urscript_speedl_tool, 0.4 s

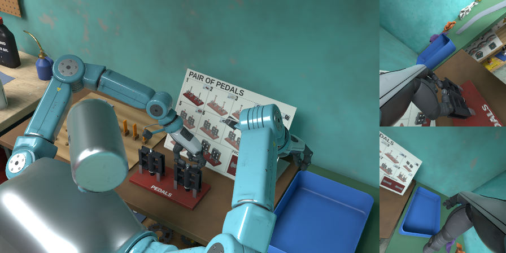R 220 706 757, 0 100 0, 83 0 56, 96, tips 15 -12 123, 21 106 124, 4 106 125. L 8 951 1045, -1 100 0, -92 -1 39, 10, tips 18 -29 106, 17 -65 107, 6 -43 74. Base. Camera 1067, 1 60 80, 100 -1 0

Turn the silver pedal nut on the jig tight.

speedl(in_tool([0.000, 0.000, 0.000, 0.00, 0.00, 0.00]), a=5) # right
rq_move(0) # right
set_thumb([0.000, 0.000, 0.000]) # right
set_index([0.000, 0.000, 0.000]) # right
set_middle([0.000, 0.000, 0.000]) # right
speedl(in_tool([0.002, 0.004, -0.002, 0.00, 0.01, -1.31]), a=5) # left
rq_move(228) # left
set_thumb([0.000, 0.000, 0.000]) # left
set_index([0.000, 0.000, 0.000]) # left
set_middle([0.000, 0.000, 0.000]) # left
set_base([0.000, 0.000, 0.000])
